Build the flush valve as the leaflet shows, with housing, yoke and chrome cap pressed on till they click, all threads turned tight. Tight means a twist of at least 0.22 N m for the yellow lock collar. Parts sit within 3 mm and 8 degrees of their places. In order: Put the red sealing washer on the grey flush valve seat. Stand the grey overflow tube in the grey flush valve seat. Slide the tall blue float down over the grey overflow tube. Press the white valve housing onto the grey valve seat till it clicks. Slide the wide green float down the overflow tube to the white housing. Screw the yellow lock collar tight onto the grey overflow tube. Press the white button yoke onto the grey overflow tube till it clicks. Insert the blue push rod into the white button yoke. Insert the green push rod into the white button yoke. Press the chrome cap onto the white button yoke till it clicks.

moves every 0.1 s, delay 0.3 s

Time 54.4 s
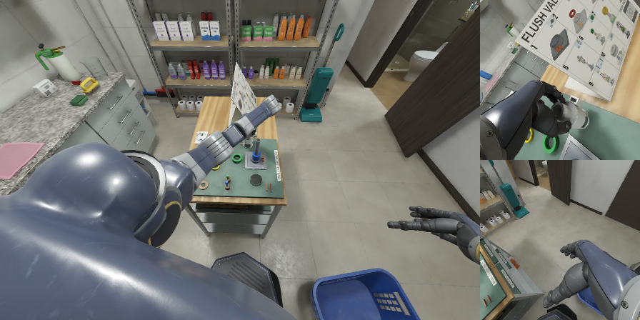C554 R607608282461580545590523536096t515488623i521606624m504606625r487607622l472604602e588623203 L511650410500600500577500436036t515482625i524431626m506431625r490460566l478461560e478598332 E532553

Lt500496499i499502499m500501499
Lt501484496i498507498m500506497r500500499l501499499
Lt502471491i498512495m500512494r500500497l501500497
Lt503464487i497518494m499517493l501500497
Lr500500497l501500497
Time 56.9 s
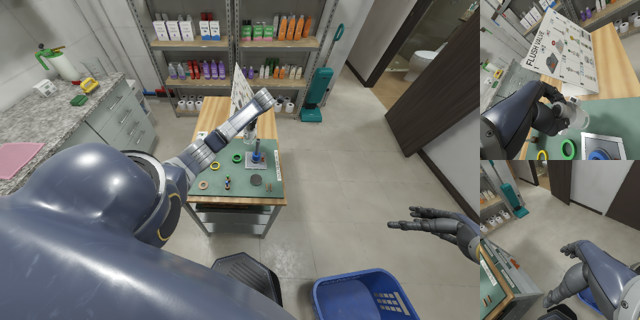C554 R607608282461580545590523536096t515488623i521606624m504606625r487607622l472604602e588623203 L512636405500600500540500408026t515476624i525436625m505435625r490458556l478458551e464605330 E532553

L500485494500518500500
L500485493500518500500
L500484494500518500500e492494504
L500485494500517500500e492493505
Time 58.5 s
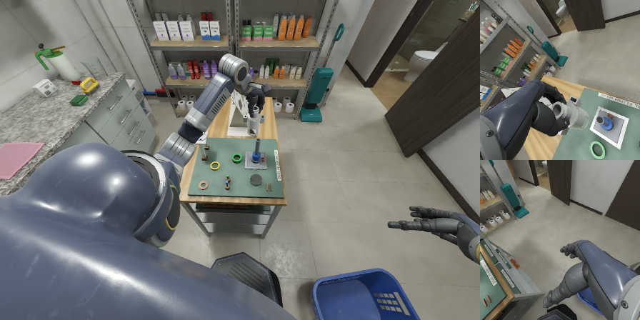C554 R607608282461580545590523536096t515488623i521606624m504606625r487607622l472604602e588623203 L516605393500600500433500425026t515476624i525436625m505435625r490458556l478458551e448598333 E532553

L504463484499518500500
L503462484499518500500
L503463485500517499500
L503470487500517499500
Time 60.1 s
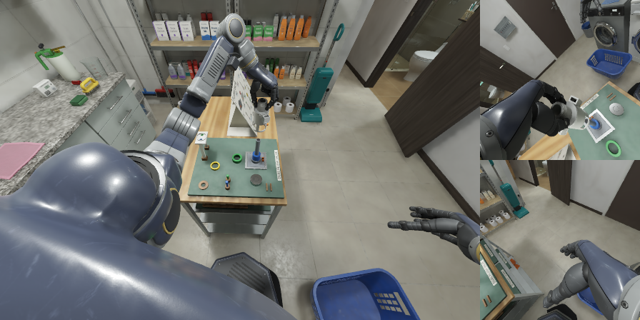C554 R607608282461580545590523536096t515488623i521606624m504606625r487607622l472604602e588623203 L521593380500600500403500526026t515476624i525436625m505435625r490457556l478458551e455584341 E532553

L498524499500517500500
L498526499500514500500
L498528499500510500500
L498532499501506500500
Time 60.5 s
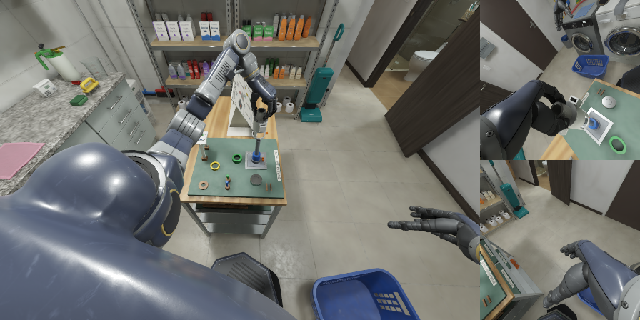C554 R607608282461580545590523536096t515488623i521606624m504606625r487607622l472604602e588623203 L521604380500600499414500551026t515476624i525436625m505435625r490457556l478458551e458585341 E532553

L498534499
L498534499t505466487i496520492
L498532499e503507497
L498524499
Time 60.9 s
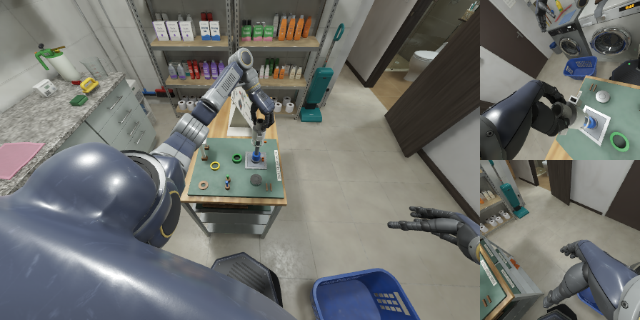C554 R607608282461580545590523536096t515488623i521606624m504606625r487607622l472604602e588623203 L521616380499600500420500560026t515476624i525436625m505435625r490457556l478458551e460588340 E532553

L498514499
L498506499
Lt502465487m501516493
hold
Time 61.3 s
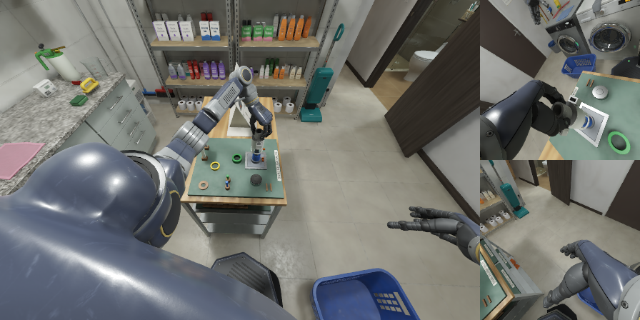C554 R607608282461580545590523536096t515488623i521606624m504606625r487607622l472604602e587623203 L521629380499600500420500560026t517477624i523436625m505436625r490457556l478458551e459593337 E532553

hold
hold
hold
L499501499500502500500
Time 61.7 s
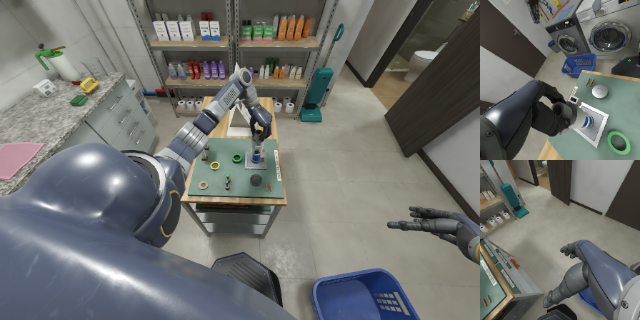C554 R607608282461580545590523536096t515488623i521606624m504606625r487607622l472604602e587623203 L521629380499600500420499560026t516477625i524436625m507435625r490457556l478458551e459594337 E532553

L500502499
L500503498500502500500
L500505498
L499505499
L498505499
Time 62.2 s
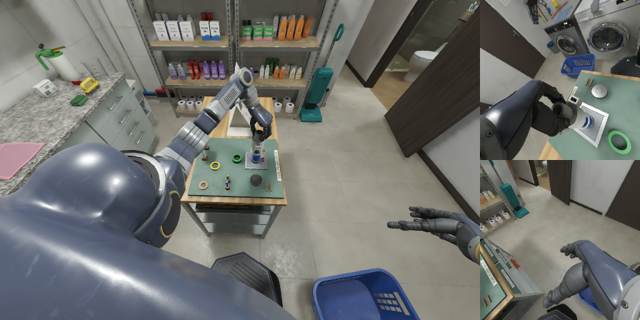C554 R607608282461580545590523536096t515488623i521606624m504606625r487607622l472604602e587623203 L521630380499600500421499561026t516477624i524436625m508435625r490457556l478458551e460593337 E532553

L498505499
L498505499
L498505499
L498505498
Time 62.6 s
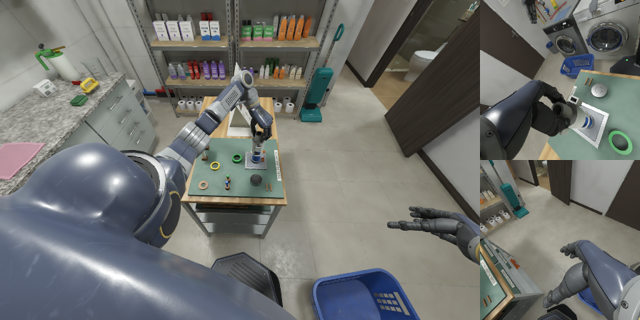C554 R607608282461580545590523536096t515488623i521606624m504606625r487607622l472604602e587623203 L522632380499600500422499562026t516477624i524436625m508435625r490457556l478458551e460594337 E532553

L498505498
L498505499
L498505499
L498505499
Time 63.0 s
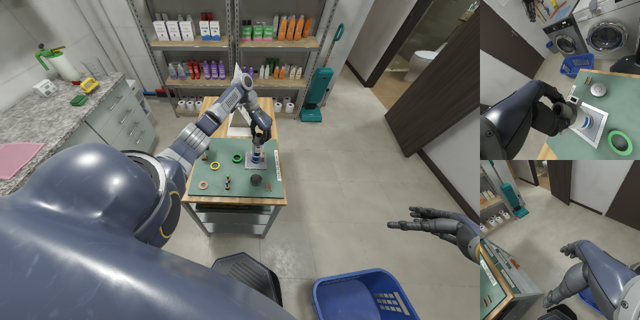C554 R607608282461580545590523536096t515488623i521606624m504606625r487607622l472604602e587623203 L522635380499600500422499562026t516477624i524436625m508435625r490457556l478458551e460595337 E532553

L498505499
L498505498
L498505498i497519493m498516493
L498505499
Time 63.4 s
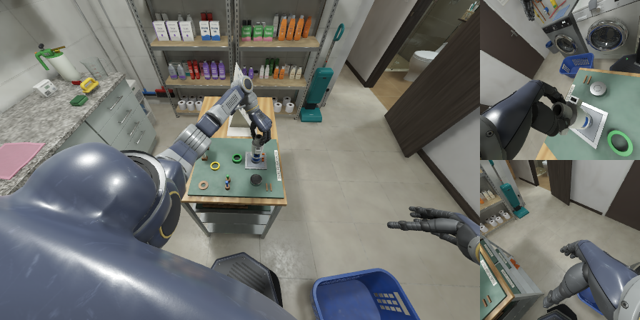C554 R607608282461580545590523536096t515488623i521606624m504606625r487607622l472604602e587623203 L522637380499600500422499562026t516477624i524436625m508435625r490457556l478458551e461595336 E532553

L498505499
L499505499
L499505499
L498505499
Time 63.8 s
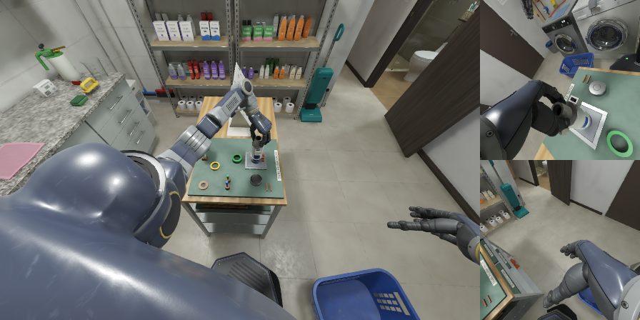C554 R607608282461580545590523536096t515488623i521606624m504606625r487607622l472604602e587623203 L522639380499600500422499562026t516477624i524436625m506435625r490457556l478458551e461596336 E532553

L498504498
L498503498
L498502499
hold
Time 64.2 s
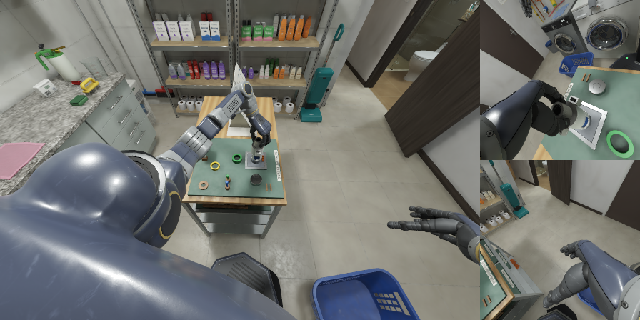C554 R607608282461580545590523536096t515488623i521606624m504606625r487607622l472604602e587623203 L522642380499600500422499562026t516477624i524436625m506435625r490457556l478458551e461597336 E532553

hold
hold
Lt502466488
L499501498
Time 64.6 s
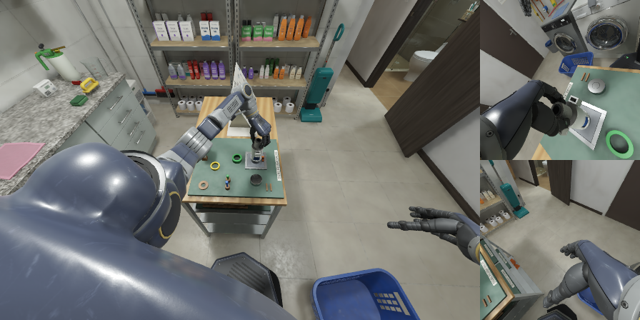C554 R607608282461580545590523536096t515488623i521606624m504606625r487607622l472604602e587623203 L522643380499600500422499562026t516477624i524436625m506435625r490457556l478458551e461597335 E532553

L499503498
L499504498
L498504499
L498505499
L498505498
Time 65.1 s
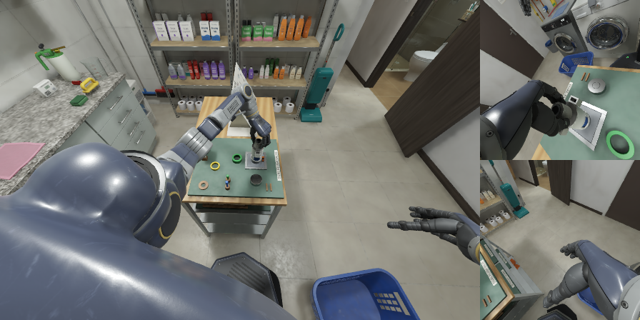C554 R607608282461580545590523536096t515488623i521606624m504606625r487607622l472604602e587623203 L522644380499600500422499562026t515477624i524436625m506435625r490457556l478458551e461597335 E532553

L498505498
L498505499
L498505499
L498505499
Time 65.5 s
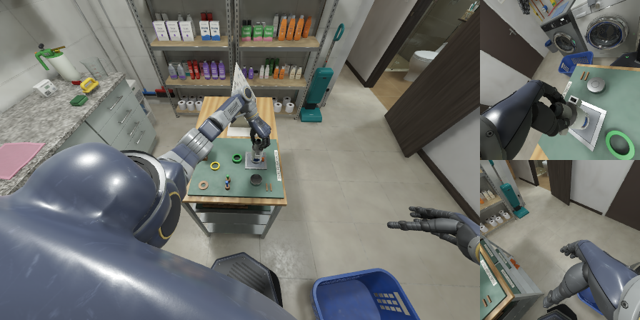C554 R607608282461580545590523536096t515488623i521606624m504606625r487607622l472604602e587623203 L522646380499600500422499562026t515477624i524436625m506435625r490457556l478458551e462598335 E532553

L499505499
L499504498
L498504498
L498505499
